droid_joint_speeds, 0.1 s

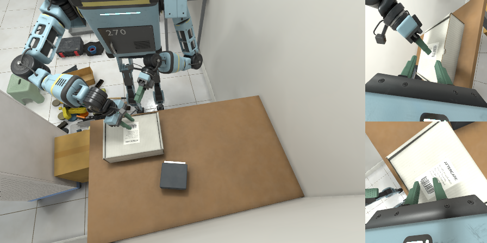R joints 93 27 -83 91 81 -63 -9, 539 -29 127, 16 43 -89, 94 -33 1, 33. L joints 32 21 -49 134 -9 -65 -45, 436 20 170, 83 -44 -34, -38 0 -92, 47. Torso joints 473. Base. Camera 918 138 901, -42 10 -90, 15 99 4

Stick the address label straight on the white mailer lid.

[0.19, 0.49, 0.10, 0.54, -0.11, -0.27, 0.68, 0.54, 0.06, -0.02, 0.02, 0.03, 0.06, -0.08, -0.02, 0.54, 0.000, 0.000, 0.000, 0.00]
